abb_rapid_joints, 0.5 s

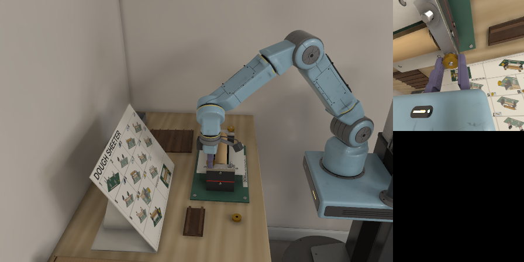R joints -24 34 -3 92 -14 63 7, 562 204 125, -1 0 -100, 7 100 0, 27. Torso joints 517. Base. Camera 521 1126 783, 8 -86 -50, -100 -9 -1
MoveAbsJ [-24.2,34.5,-3.4,92.4,-14.1,62.7,7.0], vmax, fine, tool0;
g_MoveTo 26.9;
Set_torso [517.1];
Set_base [0.0,0.0,0.0];

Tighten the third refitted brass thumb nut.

MoveAbsJ [-34.8,36.8,-21.6,90.5,-2.6,65.5,62.6], vmax, fine, tool0;
g_MoveTo 19.1;
